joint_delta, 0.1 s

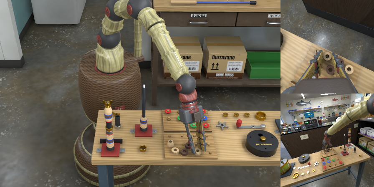R joints -12 27 29 68 -4 29 8, 820 158 46, 44 6 -90, 13 -99 0, 30. Torso joints 52. Base. Camera 1798 -462 1153, -76 28 -59, 34 94 0

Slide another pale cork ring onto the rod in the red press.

R507473493512509521485490 B500500500
